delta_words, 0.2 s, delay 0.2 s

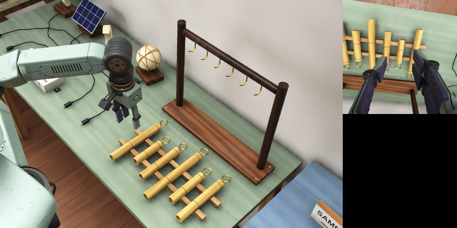R -119 878 796, 4 100 4, -76 0 65, 45. Camera 1141, 0 73 68, 100 0 0

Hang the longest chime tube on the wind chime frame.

R right 100 up 14 away 9 tipaway 1 cw 4 tipright 2
